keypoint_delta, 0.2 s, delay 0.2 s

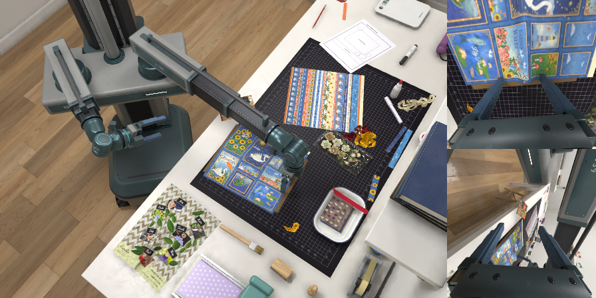R -297 1261 796, 70 45 56, 34 -89 29, 76. L 179 1393 624, -1 100 0, 53 0 85, 79. Camera 2179, -4 87 48, 100 5 0

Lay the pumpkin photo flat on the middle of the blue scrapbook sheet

R500458501 L500457500500501500500500500
